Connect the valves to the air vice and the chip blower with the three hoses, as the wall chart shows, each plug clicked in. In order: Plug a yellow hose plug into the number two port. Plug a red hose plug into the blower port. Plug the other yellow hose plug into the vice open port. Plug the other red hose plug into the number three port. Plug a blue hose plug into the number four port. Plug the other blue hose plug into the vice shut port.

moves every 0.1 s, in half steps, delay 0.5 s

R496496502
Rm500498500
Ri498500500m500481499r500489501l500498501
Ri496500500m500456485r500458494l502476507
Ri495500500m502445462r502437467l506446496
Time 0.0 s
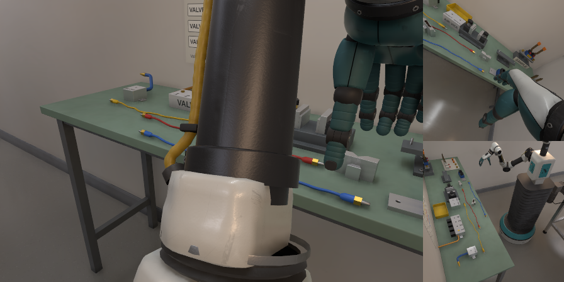C525 R540532315500600500567500575096t515488623i521606624m504606625r487607622l472604602e497548261

Rm502459456r503450448l507439468
Ri498500500m502483469l505462455
Rl501489465
Rm500499494l500500486
Rt500501500i500499500m500500496r500501495l500501494
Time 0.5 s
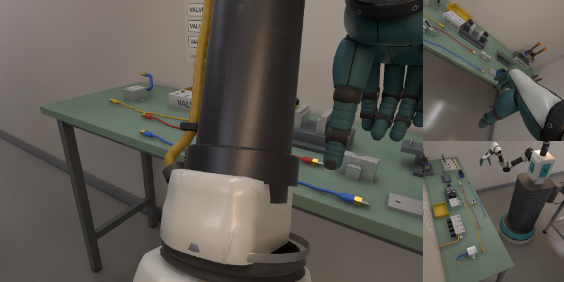C525 R540532316500600500567500575086t515488623i518605624m504572617r487576620l473589608e497548261

R499502507502502499500t500512501i500489501
R504510518505508502500t500514501i500488501
R512524538513518503500t500513499i500485495r500500499
R522536563521530505500t500511493i500486487
R527548576526538507500t500513485i500487484
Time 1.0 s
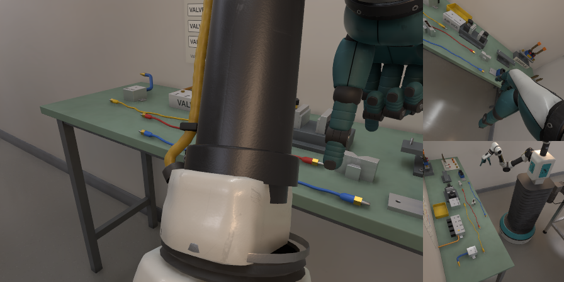C525 R540532316500600500567500574072t515488623i515605624m506543576r490540570l478538563e497548261

R529552580529544508500t501511485i501490488
R529554580530548507500t501511489i501490495
R528552578530548507500t500506496i500498498
R527552581532548506500t500510497i501492498m500500498r500500498l500501498
R529556584532548506500t500504499i500497500m500500499r500499500l501500500
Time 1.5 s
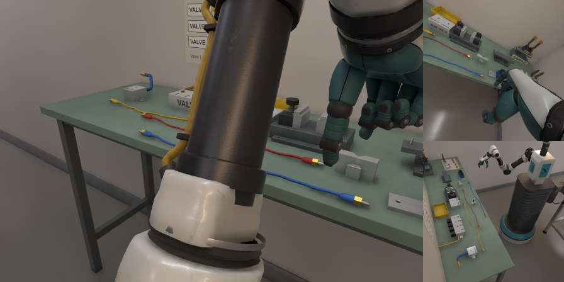C525 R544538325497599511578495563040t515508620i516582616m506544575r490540566l478539560e491551268

R526552579527540505500m500500501
R520540564521530503500m500500501r500500501l500500501
R512522541514520502500i500497499
Rt501509498i502489496m500500497r500501498l500500498
R499498503t501500500i500499500m501500500r499500500l501500500
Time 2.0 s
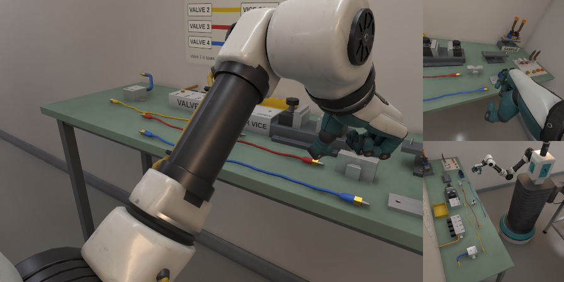C525 R552552347500593538597491524019t516523606i517570607m506544574r490540565l478539559e477556282

Rt500499500i499504501m500500501
Rt500496501r500500501l500500501
hold
hold
R496494500
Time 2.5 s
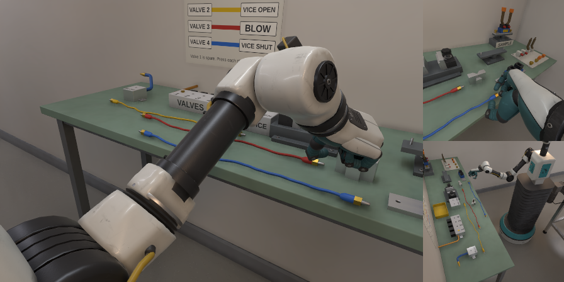C525 R556560359505587549600492504011t517528605i518563606m506544573r490540565l479539559e471555290

R496492500
hold
hold
hold
B500500501
B502501506
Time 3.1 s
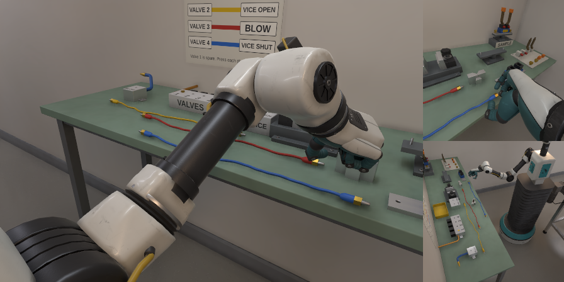C525 R556560359505587549600491504018t517524606i517570607m506544574r490540566l479539560e471555290

B506504515
B510506525
B513508535
B517511545
B520513553
B522515560
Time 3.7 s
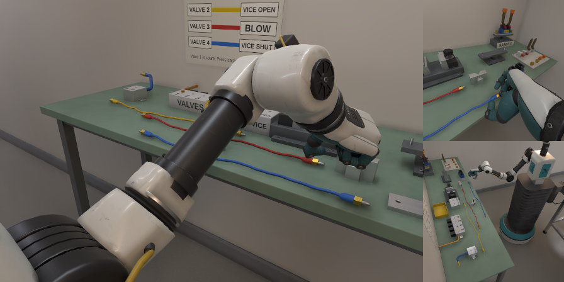C525 R555559361505587550599491505018t517524606i517570607m506544574r490540566l479539560e471555291

B524516567
B526517571
B528519575
B529520578
B529520580
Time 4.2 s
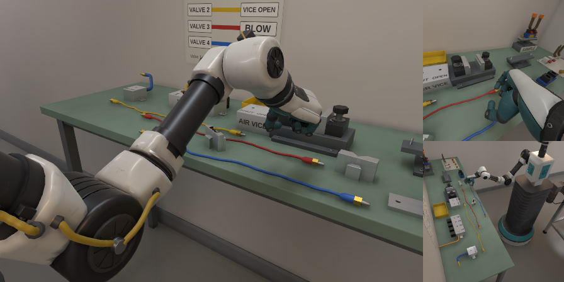C525 R541559396497587549597491521018t517524606i517570607m506544574r490540566l479539560e469555310

B529520579
B528520577
B527519574
B525517570
B524516565
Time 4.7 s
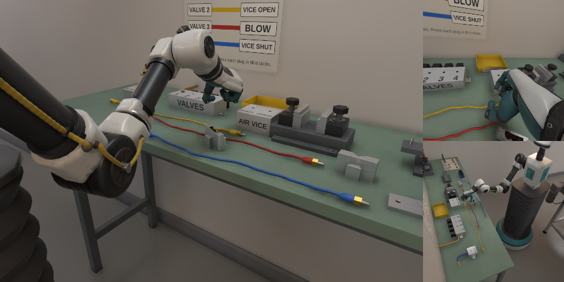C525 R504560448483587546587492548018t517524606i517570607m506544574r490540566l479539560e459555345

B521514558
B519512551
B516510542
B512508532
B508505522
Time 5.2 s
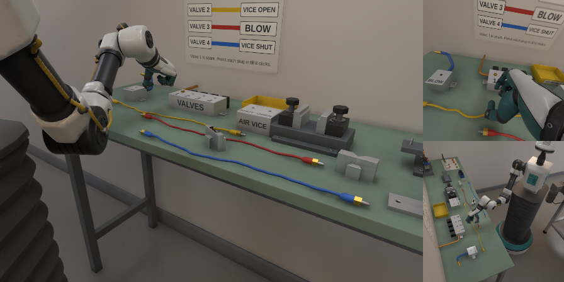C525 R453560488471587540571491570018t517524606i517570607m506544574r490540566l479539560e439555377

B505503513
hold
hold
hold
hold
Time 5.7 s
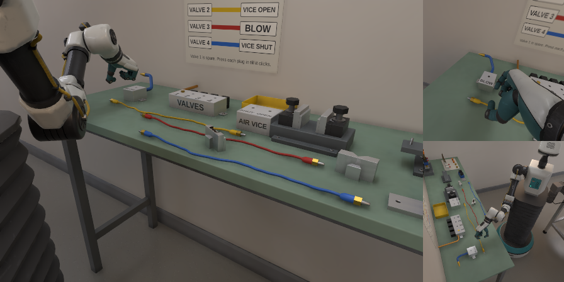C525 R419560504465587534558491581018t517524606i517570607m506544574r490540566l479539560e422555394

hold
hold
hold
hold
R504504498
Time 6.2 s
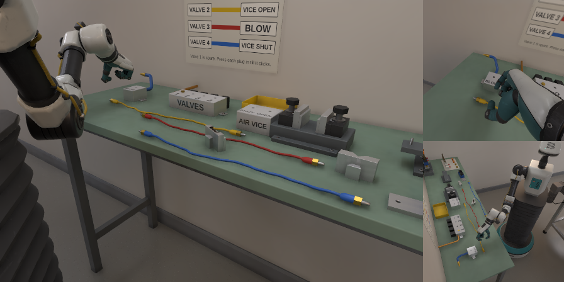C525 R416559505464587534557491582018t517524606i517570607m506544574r490540566l479539560e419555395

R509516500
R509534504
R504546509
R496546511
R489538510
R487522506
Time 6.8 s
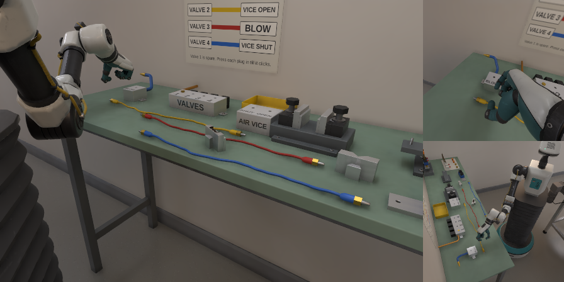C525 R416560505464587534557491582018t517524606i517570607m506544574r490540566l479539560e420555395

hold
hold
hold
hold
R493510504t500501500
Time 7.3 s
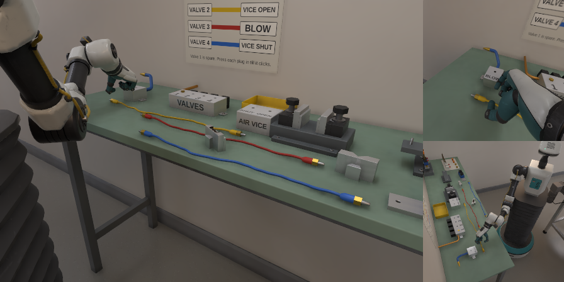C525 R417571508464587534557492582018t517524606i517570607m506544574r490540566l479539560e421556394

R486526512t501505499i501495499m500500499r500500499l500500499
R481536516t500502500i500497500m501500500r499500500l501500500
R483536515t500507498i501493498m500500499r500500499l500500499
R484530513502502499500t500499501i500500501m500500501r500500501l500500501
R486524507t500504499i501495499m500500499r500500499l500500499
